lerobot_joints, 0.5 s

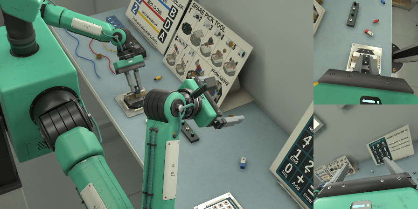R joints 11 65 45 138 80 -87 -135, 434 -425 1359, 90 18 -40, 4 -94 -34, 110. L joints 49 65 -69 116 -82 56 -52, 468 211 949, -1 -62 -78, -100 0 1, 19. Torso joints 725. Base. Camera -122 -1189 2125, 33 69 -64, 89 -45 -2
{"right_j1.pos": 11.3, "right_j2.pos": 65.1, "right_j3.pos": 44.6, "right_j4.pos": 137.6, "right_j5.pos": 80.3, "right_j6.pos": -87.2, "right_j7.pos": -135.1, "right_grip.pos": 100, "left_j1.pos": 49.4, "left_j2.pos": 65.1, "left_j3.pos": -69.0, "left_j4.pos": 115.8, "left_j5.pos": -81.8, "left_j6.pos": 55.9, "left_j7.pos": -52.0, "left_grip.pos": 18, "t1.pos": 725.1, "forward.pos": 0.0, "left.pos": 0.0, "turn_left.pos": 0.0}

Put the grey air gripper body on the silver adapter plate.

{"right_j1.pos": 11.3, "right_j2.pos": 65.1, "right_j3.pos": 44.7, "right_j4.pos": 137.6, "right_j5.pos": 80.4, "right_j6.pos": -87.3, "right_j7.pos": -135.1, "right_grip.pos": 100, "left_j1.pos": 49.1, "left_j2.pos": 65.1, "left_j3.pos": -69.4, "left_j4.pos": 116.4, "left_j5.pos": -83.8, "left_j6.pos": 55.1, "left_j7.pos": -51.4, "left_grip.pos": 0, "t1.pos": 725.1, "forward.pos": 0.0, "left.pos": 0.0, "turn_left.pos": 0.0}
